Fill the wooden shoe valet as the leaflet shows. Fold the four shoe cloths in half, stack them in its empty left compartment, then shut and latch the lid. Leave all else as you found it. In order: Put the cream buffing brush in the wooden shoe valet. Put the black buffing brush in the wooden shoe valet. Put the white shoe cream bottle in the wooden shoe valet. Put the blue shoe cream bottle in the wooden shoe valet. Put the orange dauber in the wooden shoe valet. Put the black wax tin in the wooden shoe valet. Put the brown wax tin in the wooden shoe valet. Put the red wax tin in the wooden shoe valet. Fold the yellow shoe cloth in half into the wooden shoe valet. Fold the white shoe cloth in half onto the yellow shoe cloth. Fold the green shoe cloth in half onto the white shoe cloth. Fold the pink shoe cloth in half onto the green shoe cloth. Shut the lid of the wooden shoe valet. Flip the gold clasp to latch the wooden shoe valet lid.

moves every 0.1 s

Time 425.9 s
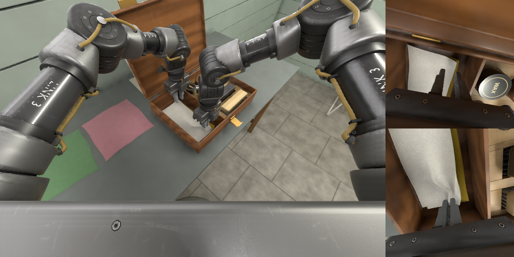C557 R513633341500600500571500571004e564530331 L483633380500600500571500570022e448540332 E500557

hold
R500498500
hold
hold
R497501497
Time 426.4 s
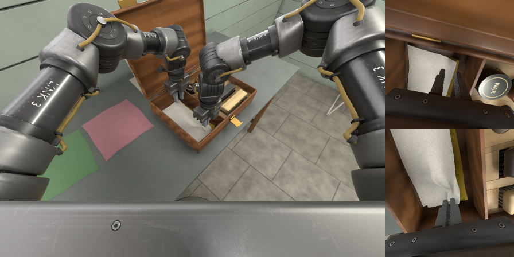C557 R513632341500600500571500571004e564529331 L483633380500600500571500570022e448540332 E500557

R494502494
R490503491
R488504489
R489507490
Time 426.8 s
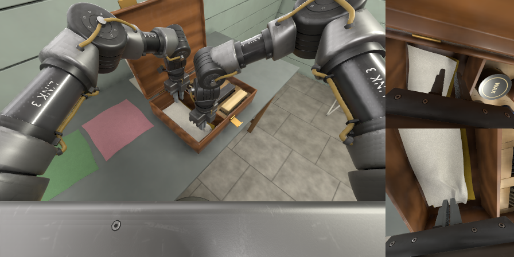C557 R509633337500600500571500571004e561530331 L483633380500600500571500570022e448540332 E500557

R492510493
R496513497
R500513499
R503510502
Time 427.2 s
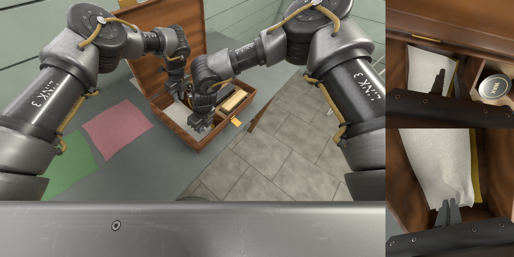C557 R508638336500600500571500571004e559534332 L483633380500600500571500570022e448540332 E500557

R505507504e500501500
R506503506e503498500
R507499507
R508498507
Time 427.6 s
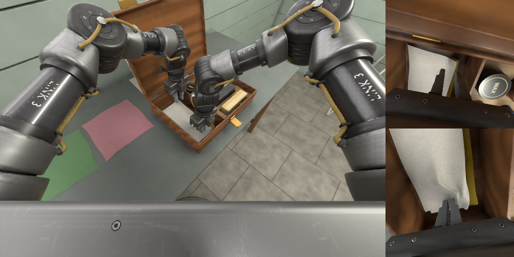C557 R511639339500600500571500571004e560535332 L483633380500600500571500570022e448540332 E500557

R508499507
R508499507
R508499507
R508498508
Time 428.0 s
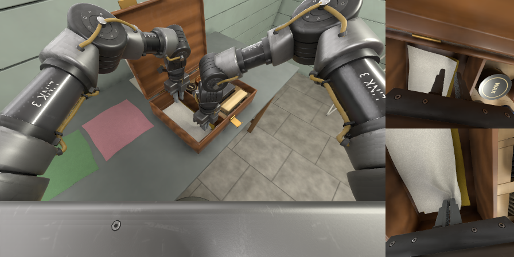C557 R514639342500600500571500571004e563534332 L483633380500600500571500570022e448540332 E500557

R507498507
R506496506500500500497
R505493505
R503488505
